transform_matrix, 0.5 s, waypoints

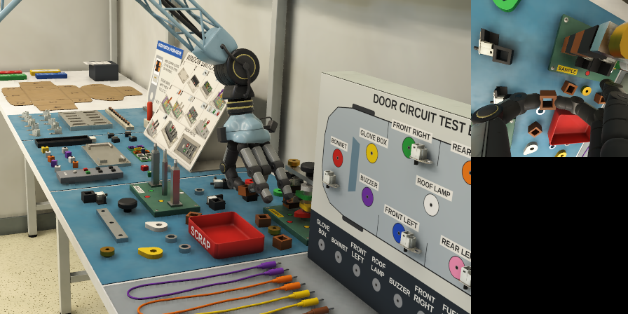R 778 -76 59, 1 -22 -97, 7 -97 22, 22, tips 0 -26 158, 30 101 174, 0 19 158, -30 107 171. Base. Camera -37 -1268 564, 52 80 -28, 84 -54 4
matrix: 0.997 0.071 0.015 0.778 0.073 -0.972 -0.224 -0.076 -0.001 0.224 -0.975 0.059; gripper: 0.022; thumb: 0.000 -0.026 0.158; index: 0.030 0.101 0.174; middle: 0.000 0.019 0.158; ring: -0.030 0.107 0.171
base: 0.000 0.000 0.000

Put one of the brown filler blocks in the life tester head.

matrix: 0.855 0.511 0.090 0.739 0.519 -0.840 -0.159 0.009 -0.006 0.183 -0.983 0.125; gripper: 0.007; thumb: 0.000 -0.012 0.151; index: 0.030 0.095 0.176; middle: 0.000 -0.002 0.148; ring: -0.030 0.109 0.170
